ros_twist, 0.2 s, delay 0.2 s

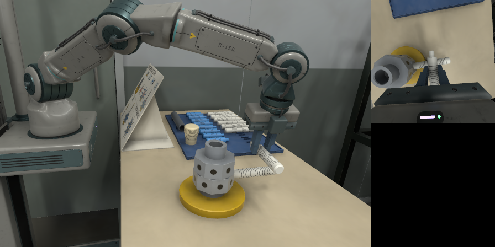R 608 -348 134, 2 25 -97, 100 -10 0, 23. Base. Camera 273 -850 391, 25 91 -33, 97 -25 4

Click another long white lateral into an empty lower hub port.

twist: {linear: {x: -0.035, y: -0.107, z: -0.114}, angular: {x: -0.01, y: 0.00, z: 1.00}}
gripper: {position: 0.000}
cmd_vel: {linear: {x: 0.000, y: 0.000}, angular: {z: 0.00}}
